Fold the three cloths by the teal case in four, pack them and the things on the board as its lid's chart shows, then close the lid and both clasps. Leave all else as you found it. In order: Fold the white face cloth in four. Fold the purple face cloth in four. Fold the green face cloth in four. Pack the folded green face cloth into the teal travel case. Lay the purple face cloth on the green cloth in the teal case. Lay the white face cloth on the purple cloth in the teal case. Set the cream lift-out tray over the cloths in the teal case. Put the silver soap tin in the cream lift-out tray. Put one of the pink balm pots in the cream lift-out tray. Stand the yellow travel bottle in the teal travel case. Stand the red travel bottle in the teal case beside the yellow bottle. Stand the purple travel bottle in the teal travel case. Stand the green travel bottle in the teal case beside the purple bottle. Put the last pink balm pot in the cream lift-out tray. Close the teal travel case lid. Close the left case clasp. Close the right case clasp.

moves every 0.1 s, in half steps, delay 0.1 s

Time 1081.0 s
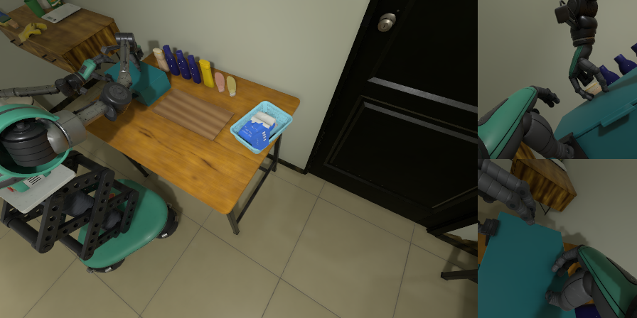C560 R355678499500600501456499590033t515521625i524570626m506569625r490540566l479539560e378638396 L322673491544563564465578448081t513502624i524406625m507406625r490460566l479461560e209651428

Rt501510498 Lt506480501
R501524503 L505500504
R501524503t502507499 L498502490t507482501e494494499
L492504479503500497500t508483501
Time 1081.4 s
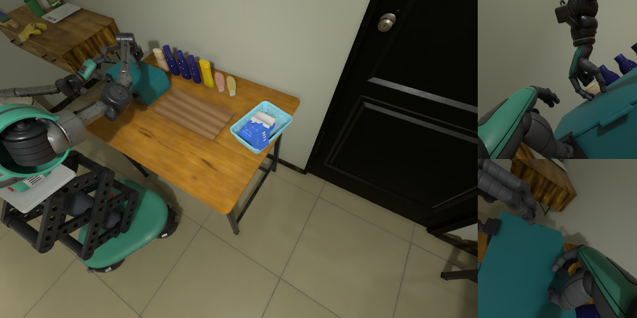C560 R355679499500600502456499590027t515527624i524569626m506569625r490540566l479539560e378639396 L321674491544562565465578448079t513499625i524406625m507406625r490460566l479461560e209651428

Rt501503500 L485506468
Rt501501501i500501500 L488510462t504493500
Rt501498501 L500514459t501499499
Rt500496501 L518518458t496512499
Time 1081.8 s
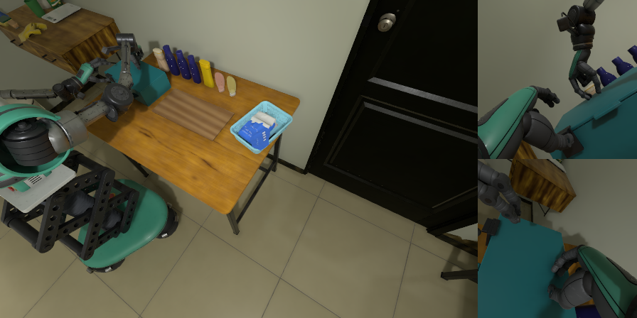C560 R355679500499600502456498590023t516531623i524569625m506569625r490540566l479539560e378639396 L319674485545561566466580450064t520485626i524406625m507406625r490460566l479461560e206649426

Rt500495502 L534518456t495515499
R502524501t500493502 L544518453500500500500t496513499
Rt500492502 L547516455
Rt500491502 L546516459t499503500e538542492
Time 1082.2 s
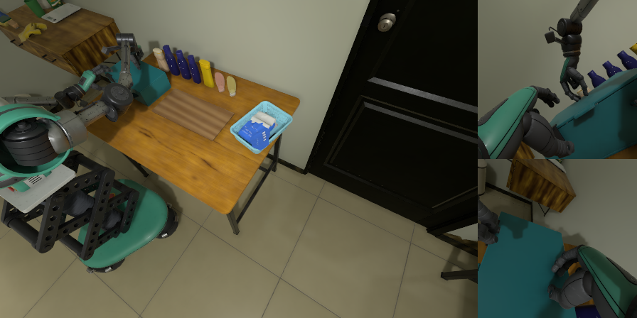C560 R355679500499600502456498590023t515531623i524569625m506569625r490540566l479539560e378639396 L326678474544560566466580450078t516499624i524406625m507406625r490460566l479461560e212659423

Rt500490502 L542516462e537536494
Rt500489502 L542514462
Rt500488502 L542516462
Rt500488502 L542514463
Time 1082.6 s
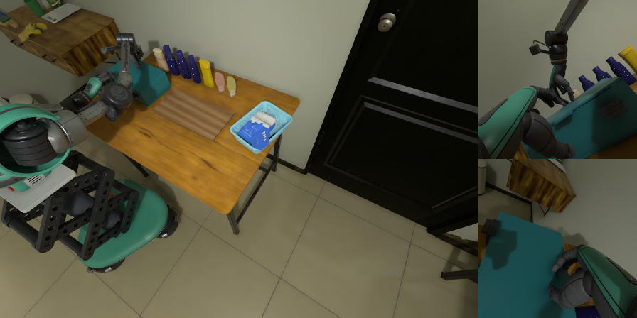C560 R354679500499600502456498590025t515530623i524569625m506569625r490540566l479539560e378639396 L335681465544560566466580450080t515501624i524406625m507406625r490460566l479461560e220667421

Rt500487502 L543514466
Rt500486502 L546512468
Rt500485502 L552512470e551530491
Rt501485502 L553510477
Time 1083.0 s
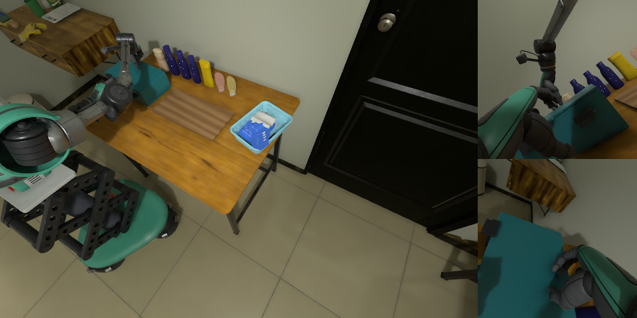C560 R354679500499600502456498590025t515529623i524569625m506569625r490540566l479539560e378639396 L342683458544561566466580450080t515501625i524406625m507406625r490460566l479461560e226673418

Rt501484502 L550508489
Rt501484502 L540506502
Rt501483503 L530504517
L517502522
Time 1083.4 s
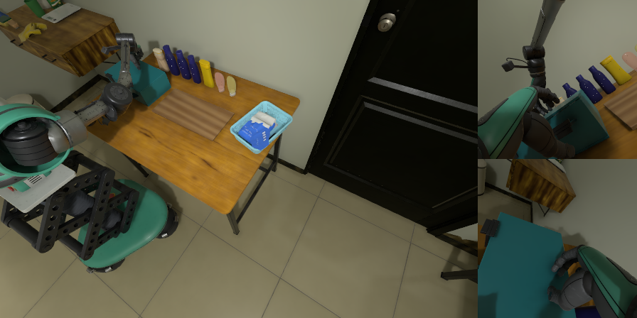C560 R354679500499600503456497590026t515528623i524569625m506569625r490540566l479539560e378639396 L352684455544561566466580450080t515501625i524406625m507406625r490460566l479461560e236677417

Rt501482503 L509500515
hold
Rt501481502
hold
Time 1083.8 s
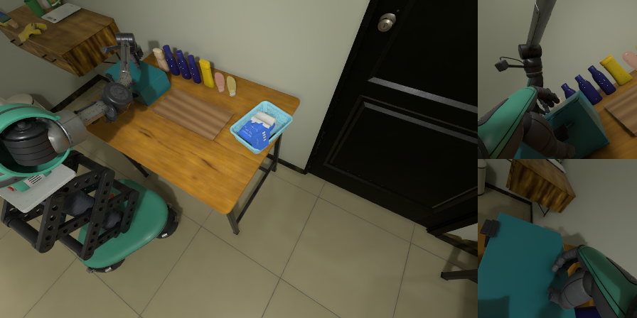C560 R354679500499600503456497590027t515527624i524569625m506569625r490540566l479539560e378639396 L355684458544561566466580450080t515501625i524406625m507406625r490460566l479461560e238677418

Rt501482501
Rt500484501
Rt500486501 L501500503
Rt500489501 L501496503
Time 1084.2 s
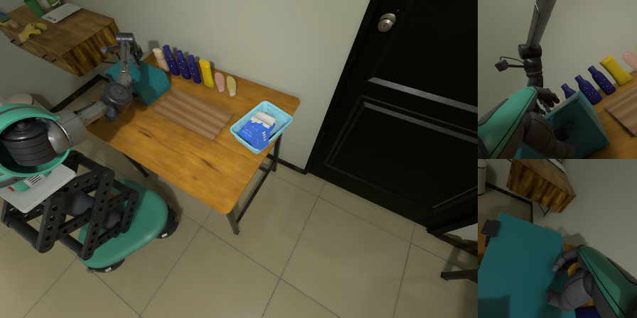C560 R354678500499600502456498590034t516521625i524569625m506569625r490540566l479539560e378639396 L355684458545561566466580450080t515501625i524406625m507406625r490460566l479461560e238677418

Rt500491501 L501492503
Rt500493501 L501490503
Rt499495501 L501490503497500501500
R505526498t499497501 L501490503
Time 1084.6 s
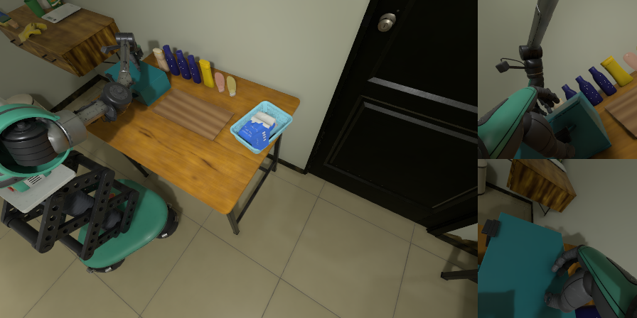C560 R354678500500600502456498590037t516517625i524569625m506569625r490540566l479539560e378639396 L355683458545561566466580450080t515501624i524406625m507406625r490460566l479461560e238677418

Rt499499500 L501490503
Rt499500500 L501490503
Rt499501500 L500490504
Rt499502500 L502488505
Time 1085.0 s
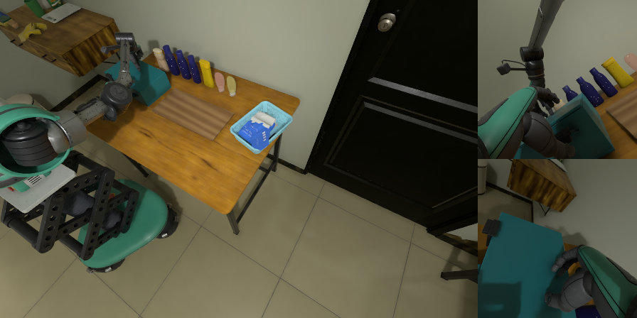C560 R354678500500600501456499590037t515518625i524569625m506569625r490540566l479539560e378639396 L354680458544561565466579449080t515501624i524406625m507406625r490460566l479461560e238677419

Rt499503500 L502488505t499499500
Rt499504500 L503490503e502494510
Rt499505500 L503492503
Rt499506500 L504492506
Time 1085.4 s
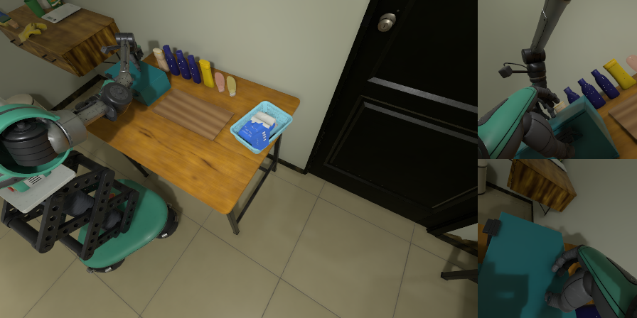C560 R354678499500600501456499590036t515519625i524569625m506569625r490540566l479539560e378639396 L355678458544561565466579449080t515501624i524406625m507406625r490460566l479461560e239676420

Rt499507500 L505492509
Rt499507499 L506492511
Rt499508499 L506494511t500499500
Rt499509499 L506494511
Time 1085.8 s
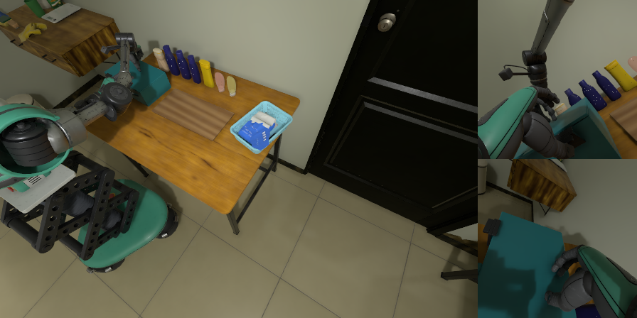C560 R355678499500600501456499590035t515520625i524569625m506569625r490540566l479539560e378639396 L355676459544561565466579449080t515501624i524406625m507406625r490460566l479461560e240676421

Rt499510499 L506494511
L508496512t501499500
Rt498511498 L507498514
Rt498512498 L507498514
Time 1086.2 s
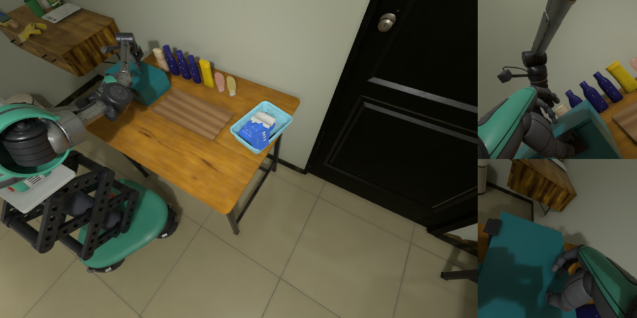C560 R355678499500600501456499590034t516520625i524569625m506569625r490540566l479539560e378639396 L356674460544561565466579449079t515500624i524406625m507406625r490460566l479461560e241676422

L507498514
Rt499511499 L508498512
L508500512t500501500
Rt500506499 L507502514
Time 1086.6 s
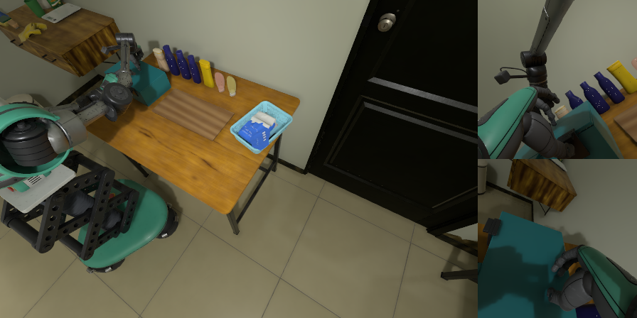C560 R355679499500600501456499590027t514527624i524569625m506569625r490540566l479539560e378639396 L358673462544561565466579449079t515500624i524406625m507406625r490460566l479461560e242676423

Rt500503500 L507502514
Rt501500500 L506502511
Rt501498501 L504504510t500496501
Rt501496501
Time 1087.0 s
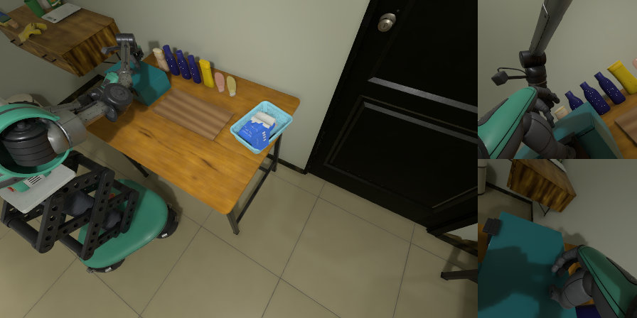C560 R355679499500600502456498590022t514532623i524569625m506569625r490540566l479539560e378639396 L359673464544562565465579449084t515505624i524406625m507406625r490460566l479461560e243675423

R501524503t501495501 L503504508t500493501
Rt501493502 Lt500492501
Rt502493502 Lt500491501
Rt502492502
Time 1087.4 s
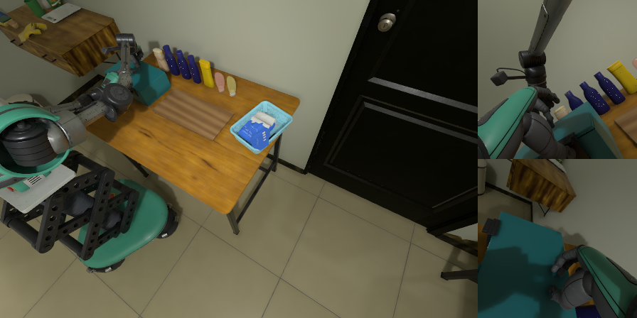C560 R354679500499600502456498590023t514531623i524569625m506569625r490540566l479539560e378639396 L359673464544562565465579449084t515505624i524406625m507406625r490460566l479461560e244675423

Rt502491502 L502504510t500490502
R503526499t503490502 L504504510t501490502
Rt503489503 Lt501489502
Rt503488503 L504504510t501488502
Rt504487503 L505504513t501487501
Rt504486503 Lt501486501
Rt504485502 L505504513t501485501
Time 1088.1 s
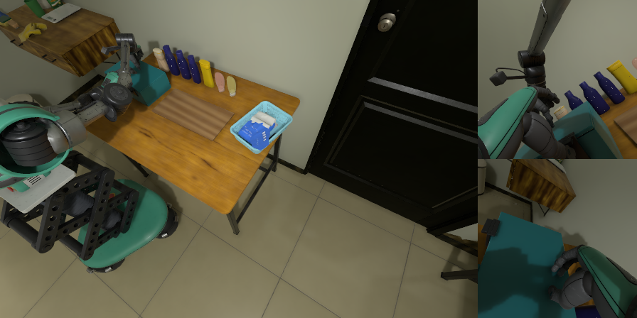C560 R354679500500600503456497590025t514530623i524569625m506569625r490540566l479539560e378639396 L359673464544562564465578448084t515505624i524406625m507406625r490460566l479461560e244675423

Rt505484502 Lt501484502
Rt505483502 L507502514
L506502516t501483502
Rt505484502 L506504516t502482502
L506504516t502481502
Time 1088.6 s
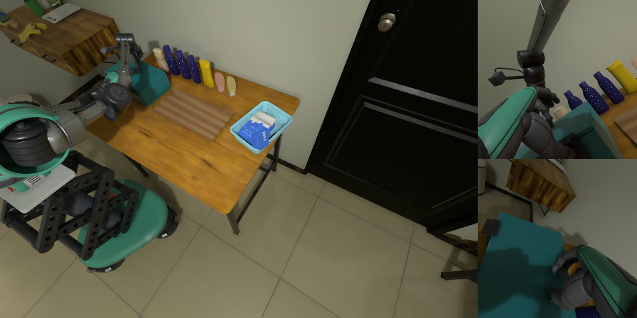C560 R354679500500600503455497590028t515526624i524569625m506569625r490540566l479539560e378639396 L359673464544563564465578448084t514505624i524406625m507406625r490460566l479461560e244675423

Rt504486502 L508504517t502480502
Lt502479502
Lt503478502
Rt503491502
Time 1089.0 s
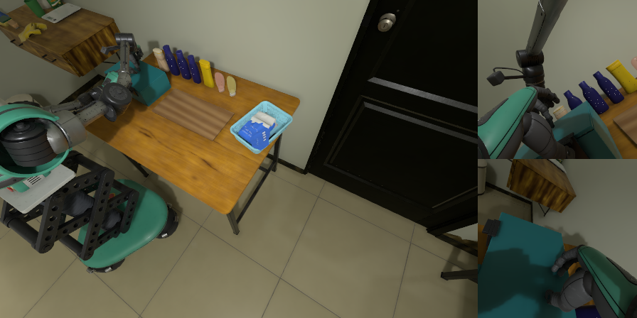C560 R354678500500600502455498590034t516520625i524569625m506569625r490540566l479539560e378639396 L360673464544563564464578448084t514505624i524406625m507406625r490460566l479461560e244675423

Rt502493501 Lt504477502
Rt502495501 Lt504476502
Rt502497501 Lt504475502
R506528502t501499501 L507502518
Rt501500500 Lt504474501
Rt500501500 L508502521t504474501
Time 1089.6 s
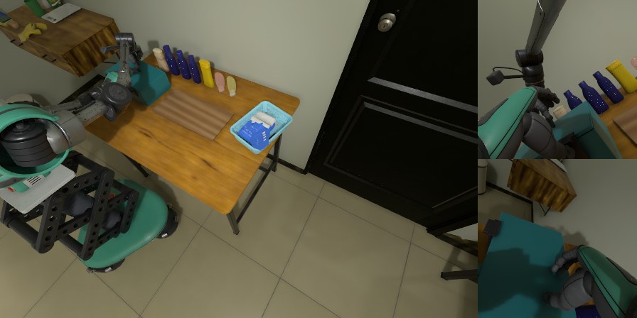C560 R354678499500600502456499590037t516518626i524569625m506569625r490540566l479539560e378638396 L359673464544563564464577448083t515504624i524406625m507406625r490460566l479461560e244675423

Rt502502500 Lt502474501
Rt503503500
Rt504504500 L505498515t499477500
Rt504505500 Lt498477500
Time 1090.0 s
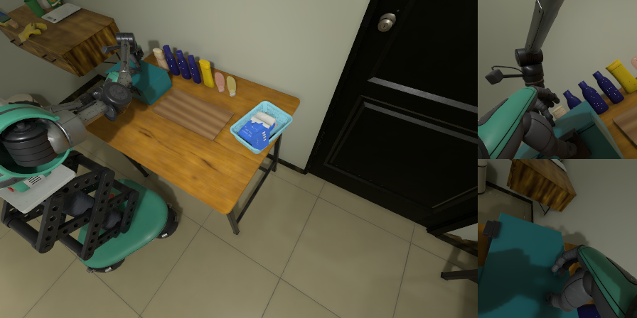C560 R355678499500600501456499590035t513519625i524569625m506569625r490540566l479539560e378638396 L360674465544563564465578448079t519500625i524406625m507406625r490460566l479461560e245675424

Rt505505500 L506498518t497478500
R501526503t505506500 Lt497478500
Rt506507499 Lt496478500
Rt506507499
Rt506508499 Lt496478500
Rt506508499 Lt495478500
